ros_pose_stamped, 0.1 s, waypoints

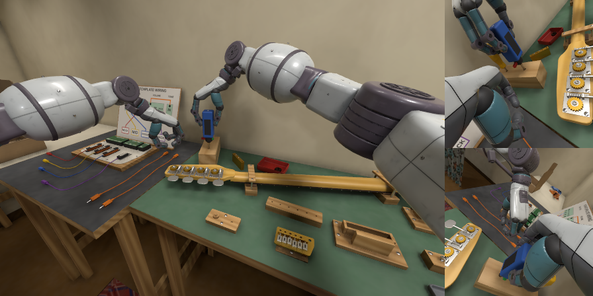R 939 47 191, -1 0 -100, 18 98 0, 36, tips 22 29 153, 30 85 154, 6 87 154. L 905 202 97, 1 -1 -100, -56 83 -1, 2, tips 24 -42 133, 27 -75 135, 9 -54 93. Base. Head -1 26. Camera 275 -2 396, 90 -1 -44, -1 -100 0
right_pose: {position: {x: 0.9392, y: 0.0473, z: 0.1914}, orientation: {x: -0.092, y: -0.996, z: -0.002, w: 0.003}}
right_gripper: {position: 0.0364}
right_thumb: {thumb_x: 0.0219, thumb_y: 0.0289, thumb_z: 0.1529}
right_index: {index_x: 0.0300, index_y: 0.0846, index_z: 0.1542}
right_middle: {middle_x: 0.0060, middle_y: 0.0868, middle_z: 0.1542}
left_pose: {position: {x: 0.9045, y: 0.2020, z: 0.0973}, orientation: {x: -0.295, y: 0.956, z: -0.005, w: 0.002}}
left_gripper: {position: 0.0021}
left_thumb: {thumb_x: 0.0239, thumb_y: -0.0420, thumb_z: 0.1330}
left_index: {index_x: 0.0267, index_y: -0.0746, index_z: 0.1353}
left_middle: {middle_x: 0.0088, middle_y: -0.0544, middle_z: 0.0928}
base: {forward: 0.0000, left: 0.0000, turn_left: 0.000}
head: {pan: -0.013, tilt: 0.451}

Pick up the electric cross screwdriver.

right_pose: {position: {x: 0.9381, y: 0.0478, z: 0.2610}, orientation: {x: -0.091, y: -0.996, z: -0.001, w: 0.003}}
right_gripper: {position: 0.0220}
right_thumb: {thumb_x: 0.0247, thumb_y: 0.0584, thumb_z: 0.1441}
right_index: {index_x: 0.0290, index_y: 0.0668, index_z: 0.1491}
right_middle: {middle_x: 0.0065, middle_y: 0.0761, middle_z: 0.1509}
left_pose: {position: {x: 0.9034, y: 0.2016, z: 0.0984}, orientation: {x: -0.295, y: 0.956, z: -0.005, w: 0.003}}
left_gripper: {position: 0.0017}
left_thumb: {thumb_x: 0.0242, thumb_y: -0.0423, thumb_z: 0.1329}
left_index: {index_x: 0.0264, index_y: -0.0744, index_z: 0.1353}
left_middle: {middle_x: 0.0088, middle_y: -0.0545, middle_z: 0.0929}
base: {forward: 0.0003, left: -0.0004, turn_left: 0.000}
head: {pan: -0.010, tilt: 0.451}
